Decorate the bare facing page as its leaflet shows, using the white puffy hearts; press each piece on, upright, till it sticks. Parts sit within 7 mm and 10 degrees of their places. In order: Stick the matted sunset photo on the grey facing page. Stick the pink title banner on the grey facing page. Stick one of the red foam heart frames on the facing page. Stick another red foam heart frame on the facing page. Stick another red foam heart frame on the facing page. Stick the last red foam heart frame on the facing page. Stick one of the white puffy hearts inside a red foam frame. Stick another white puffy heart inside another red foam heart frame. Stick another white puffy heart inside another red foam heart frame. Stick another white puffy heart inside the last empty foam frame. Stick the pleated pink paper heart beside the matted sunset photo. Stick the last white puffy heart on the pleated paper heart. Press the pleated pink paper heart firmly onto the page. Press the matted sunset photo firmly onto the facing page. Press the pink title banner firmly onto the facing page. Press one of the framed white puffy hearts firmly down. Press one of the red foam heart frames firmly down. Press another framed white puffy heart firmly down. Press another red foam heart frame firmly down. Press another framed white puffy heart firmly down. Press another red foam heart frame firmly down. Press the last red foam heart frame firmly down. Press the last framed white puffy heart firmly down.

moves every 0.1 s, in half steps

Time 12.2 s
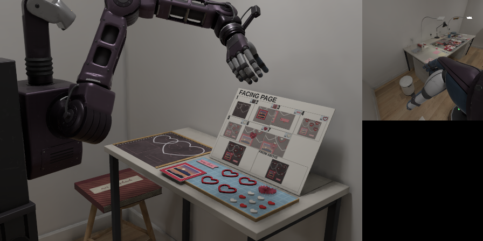C516 R543535479562574475463500407081t513490603i518589604m503590605r489590602l476588586e457498505

R497498500
hold
R500502497499500501500
R503504491496502502500
R504508484493502504500
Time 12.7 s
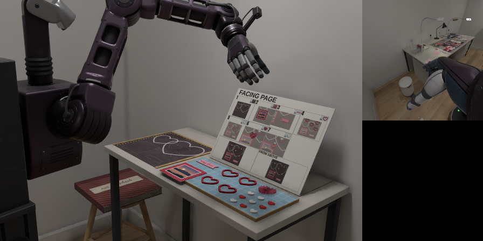C516 R543536478562574474462499407081t513490603i518589604m503590605r489590602l476588586e458498505

R508510477487502507500e519512512
R509512470485504510500e523518516
R510514466482504510500e529520516
R512516459479506513500e534524516
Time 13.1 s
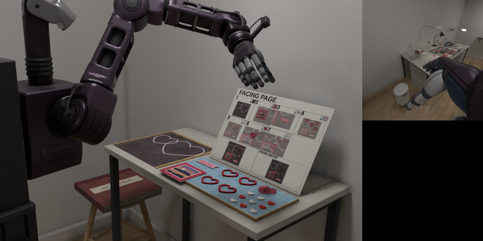C516 R546539471555575463460484409081t513490603i518589604m503590605r489590602l476588586e463501508

R511516450476506516500e540528519
R510516443472508518500e543534521
R508514439468508519500e546540521
R507508435464510524500e550546523
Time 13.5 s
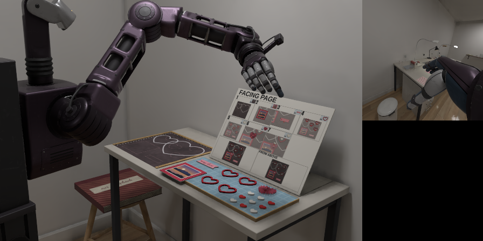C516 R548542458542572445459461417081t513490603i518589604m503590605r489590602l476588586e471508512

R504502432461512527500e553554523
R500496431458512529500e553560523
R497490431456514532500e553568520
R494478434451516534500e554576518
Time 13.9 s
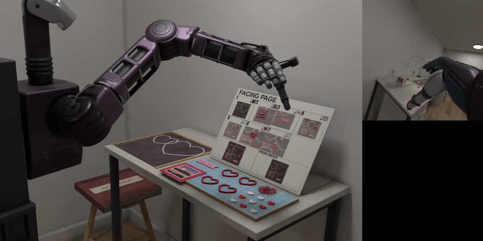C516 R548541444523562425464434435081t513490603i518589604m503590605r489590602l476588586e482520516

R491466442447516535500e554584516
R489454454444518538500e551590513
R488444466442522541500e550598509
R488434483439526541500e547606503
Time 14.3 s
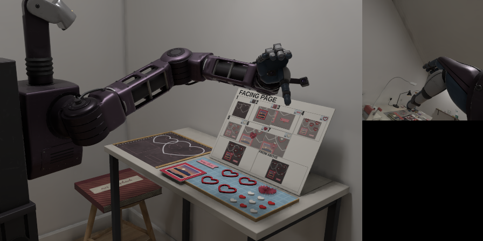C516 R545529433495526404483405475081t513490603i518589604m503590605r489590602l476588586e493538519

R490428505433528541500e542612496
R495422528430530541500e538620489
R500422558428534542500e531622482
R504428586425540542500e522624474
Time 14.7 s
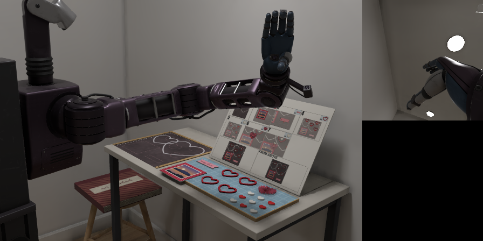C516 R544512441472473408514404524081t513490603i518589604m503590605r489590602l476588586e500561517

R503436616419552542500e517624464
R497448649413570539500e513624452
R486468677409594529500e507622440
R475490692408612512500e502606433
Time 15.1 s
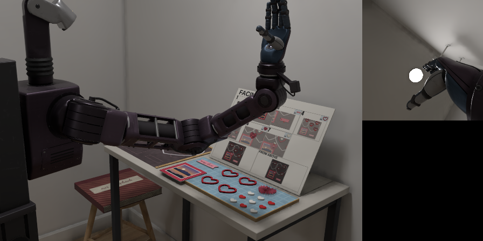C516 R543501475449421466560439552081t513490603i518589604m503590605r489590602l476588586e503586509

R466516693411622490500e501590429
R460542688416618467500e500572431
R458564681421610447500e498558432
R455586678422602429500e498544435
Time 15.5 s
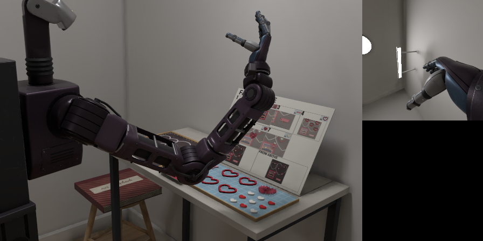C516 R536512517441444558578443525081t513490603i518589604m503590605r489590602l476588586e502602496

R452604672423590413500e501532441
R445620668424576397500e504522446
R434630663426558383500e509506453
R425628646433538376500e515490467
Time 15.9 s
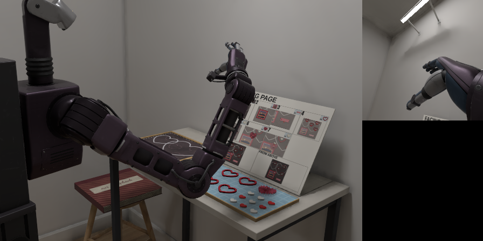C516 R525540553469523592535412533081t513490603i518589604m503590605r489590602l476588586e502607485

R421622627440520377500e519478480
R425612602447506384500e522470488
R429610584452494385500e522464491
R434606564457486391500e520464494
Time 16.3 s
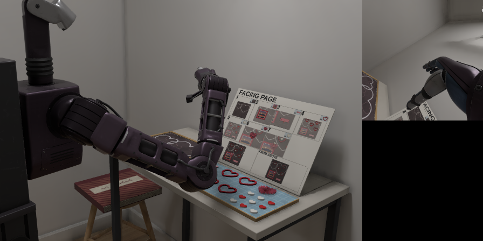C516 R513563572506562578474426561081t513490603i518589604m503590605r489590602l476588586e506602482

R438598548463478399500e520462497
R441584533468472412500e523456499
R440566520471466423500e524448501
R439550512473464436500e524438504
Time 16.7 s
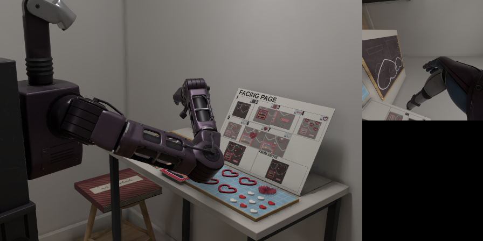C516 R502582579536566566427475564081t513490603i518589604m503590605r489590602l476588586e510594482

R441538502475462448500e523432505
R449532493476464458500e520430505
R460528484475470465500e518426501
R471528475475474471500e515424495
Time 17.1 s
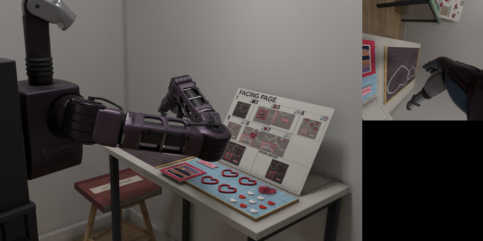C516 R492590578541565564411512545081t513490603i518589604m503590605r489590602l476588586e514580483

R481528471474478475500e511430494
R492528465474482478500e507436493
R499528463474484481500e507438487
R507526460475486482500
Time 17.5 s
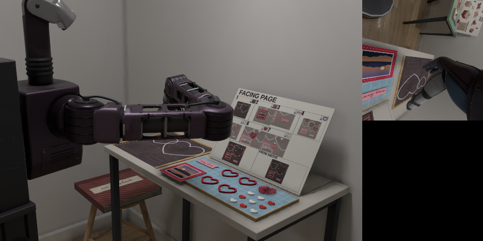C516 R491597570544569557410536526081t513490603i518589604m503590605r489590602l476588586e516566481

R512522459478490485500
R516522457478494488500
R519520457480496489500
R519516460481496491500
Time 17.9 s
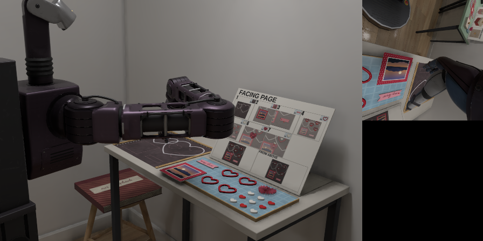C516 R494602562548573549413546517081t513490603i518589604m503590605r489590602l476588586e516563477

R517512461483498492500e497430480
R517510464484500493500e491390478
R517506464489502495500e490420479
R513508469489500497500e494464483
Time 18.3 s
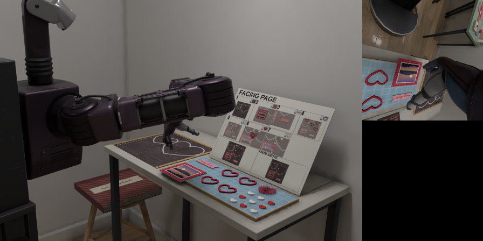C516 R499604553551575542415552511081t513490603i518589604m503590605r489590602l476588586e515549473

R512508473489500497500e497480486
R511506477491500497500e497484489
R508504483494502497500e497488492
R504502487496502499500e498492493
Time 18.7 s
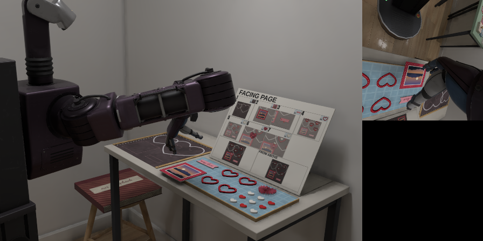C516 R501606548552576537416554508081t513490603i518589604m503590605r489590602l476588586e514545471

R503500491496500499500e498496496
R500500494e500498494
hold
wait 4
R496498502
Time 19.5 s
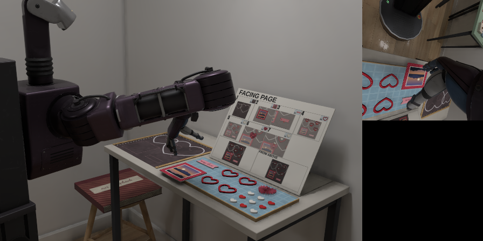C516 R502606547553577536416554507081t513490603i518589604m503590605r489590602l476588586e514545470

hold
hold
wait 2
Ri499500500m500489500r500496501
Ri497500500m500467492r500476499l501487505
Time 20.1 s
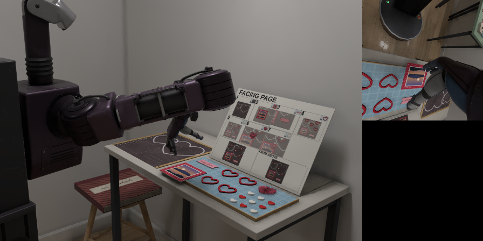C516 R501606547553577536416554507081t513490603i518589604m503588605r489589602l476588586e514544471

Ri496500500m501452473r501449481l504461502
Ri496500500m502459461r502449459l506446482
Rm502479465r502469459l505459462
Rm501494481r502491473l503482463
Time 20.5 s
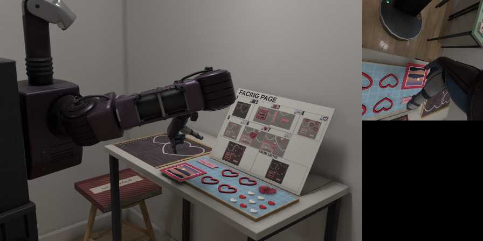C516 R501606547553577536416554507061t513490603i513588604m505538569r491534568l482534572e514544471

Rm500499493
Rl500500495
R493504502498498496500t500509501i500490501r500501496l500500498
R483514503495490487500t500512501i500488501
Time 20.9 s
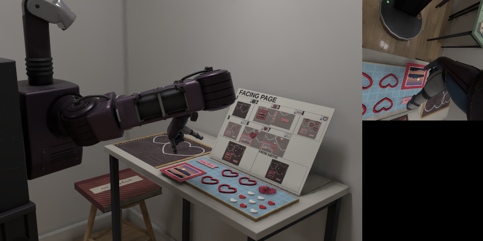C516 R501606547553576536417555507058t513491604i513586605m505537563r492533558l482532552e514544471

R473524505495484479500t500515501i500487501
R469530506495480476500t500512500i500489500
R470530505494480475500t500512500i500489500
R470530505492480476500t500513500i500490500
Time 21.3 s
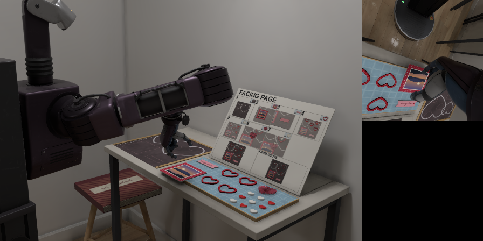C516 R496611549560569541426567494033t513508605i513569606m505537563r492534556l482533551e513544479

R469530504494480475500t500512500i500489500
R469530504494480475500t500510500i500495500
R470528505494480475500t500502500i500494500
R470530505492480476500t500503500
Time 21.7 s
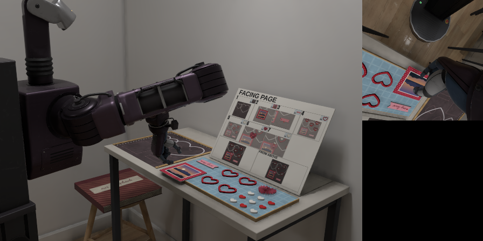C516 R490618550565560547442579481016t513519605i513561606m505537562r492534556l482533551e511544490

R470530505492480476500t500505499i500490498r500500499l500500499
R472530504494480475500t500502500i500499500r500500499e478506561
R475524504495484479500r500499500
R484512502497490489500r500500501
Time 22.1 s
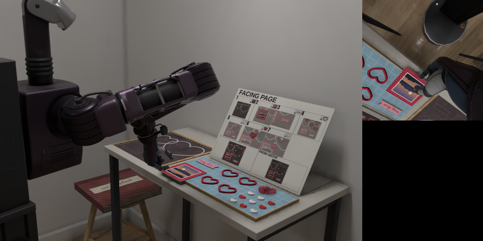C516 R485623551568551553459586470012t513522604i513556605m505537562r492534555l482533550e507545503

R494504500
hold
R497500500
hold
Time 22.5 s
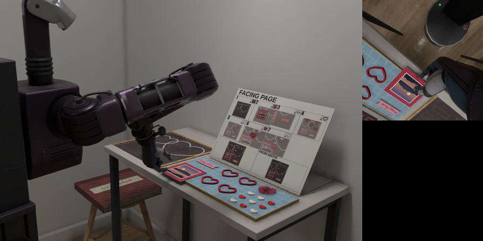C516 R485624551567550554461586469013t513521605i513558606m505537562r492534556l482533550e506546504

R495508509
R493520516r500500499
R496536518
R502546518
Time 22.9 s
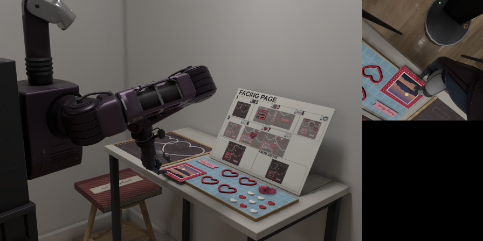C516 R484627553568550554461586469013t513521605i513558606m505537562r492534556l482533550e506549507

R506540514
R504526507
R502512504
R503506506
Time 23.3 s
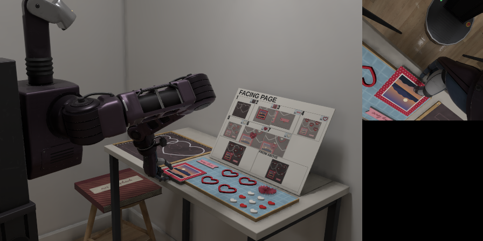C516 R486634556568550554461586469014t513521605i513558606m505537562r492534555l482533550e505554508

R506502508
R510500510
R512500511
R510500510
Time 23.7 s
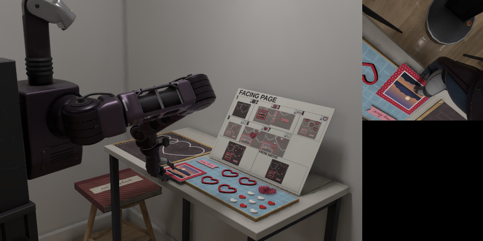C516 R488635558568550554461586469013t513521605i513557606m505537562r492534555l482533550e506554508

R506500506
Ri499500500
hold
hold
Rt500506500i500494500
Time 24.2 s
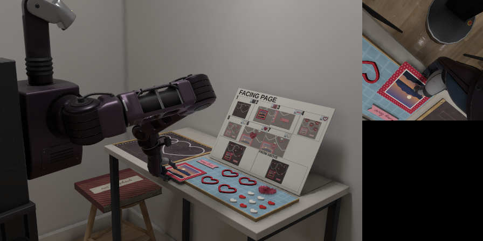C516 R489635558567550554461586469013t513521605i513557606m505537562r492534555l482533550e506554508

hold
Ri500499500
Rt500505500
R497498500t500505500
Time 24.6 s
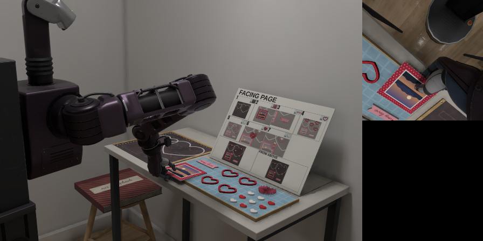C516 R489635558567550554461586469006t513527605i513554606m505537563r492534555l482533550e506554508

Rt500505500
Rt500505500
Rt500505500
Rt500505500
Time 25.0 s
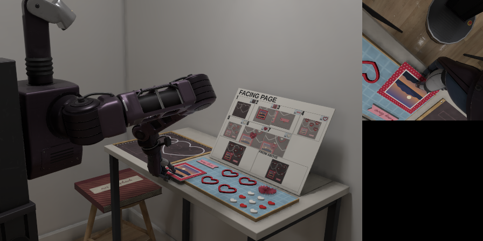C516 R489635558567550554461586469000t513533605i513555606m505537563r492534555l482533550e506554508

Rt500503499i501495499
Ri500496500
Rt500502500i501494500
Ri500495500
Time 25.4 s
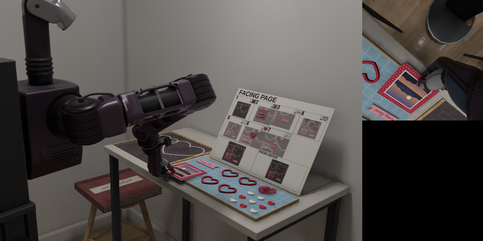C516 R489635558567550554461586469000t513536604i513551606m505537562r492534555l482533550e506554508

Ri501494500
Rt500504498i500495498
Rt501510495i502490496m500500498r500500498l500501499
Rt502516492i503485493m500500497l501500498
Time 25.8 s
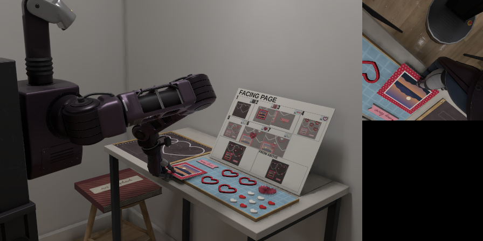C516 R489635558567550554461586469000t513535605i513549606m505537562r492534555l482533550e506554508

Ri502487494r500500497
Rt501514494m500500497l501500498
Rm500500497r500500498l501500498
Rr500500498
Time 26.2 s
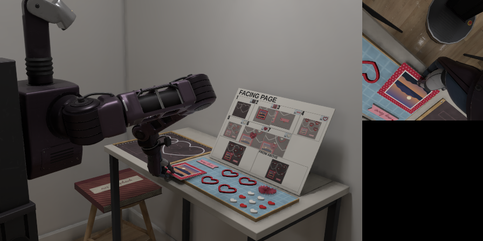C516 R489635558567550554461586469000t513538603i513548605m505537558r492534552l483533547e506554508

Rm500500497r500500498l500500498
hold
Rm500500498r500500498l500500498
R499494501t502513495m500500498r500500498
R499486501
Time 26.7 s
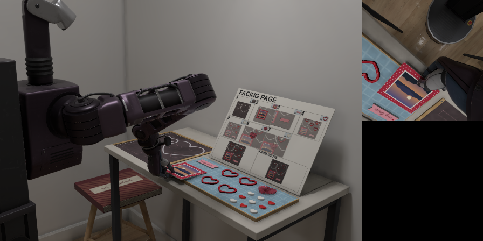C516 R489634558567550554461586469000t513538604i513548605m505537555r492533549l482533544e506554508

R500478503i502487495m500500498r500501499l500501499
R502472504
R504464507
R506458508m500501499r499501499l500501499
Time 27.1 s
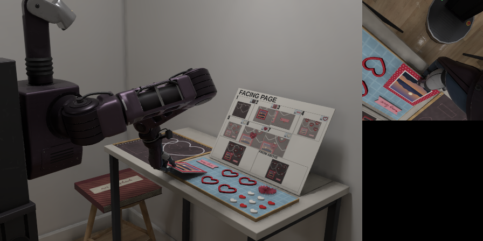C516 R490628559567550554461586469000t513537604i513548605m505537553r492534548l482534543e506550506

R507456507
R506454506
R497456506
R485460505
